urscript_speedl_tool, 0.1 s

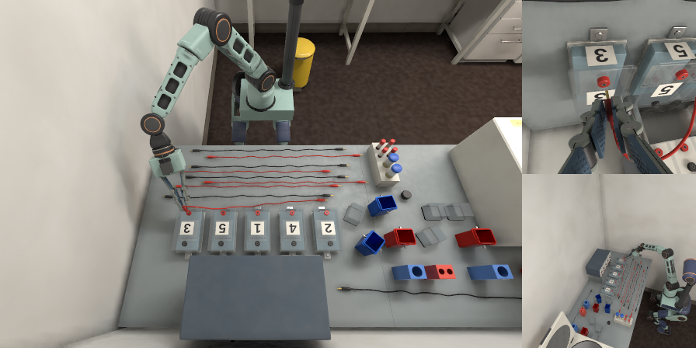R -271 774 262, 22 71 -67, 95 0 31, 10. Base. Camera 889, 0 90 44, 100 0 0

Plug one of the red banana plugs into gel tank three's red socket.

speedl(in_tool([0.012, -0.009, 0.017, 0.00, 0.00, 0.00]), a=5)
rq_move(255)
set_base([0.000, 0.000, 0.00])
